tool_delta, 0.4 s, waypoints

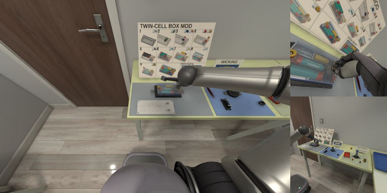R 186 411 358, 1 100 3, 44 -4 90, 0, tips 19 37 102, 19 43 103, 4 51 105, -8 35 48. Base. Camera 457, 0 82 58, 100 0 0

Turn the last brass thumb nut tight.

R498501502500497577500t496509496i499498499m500490496r500500500 B500500500
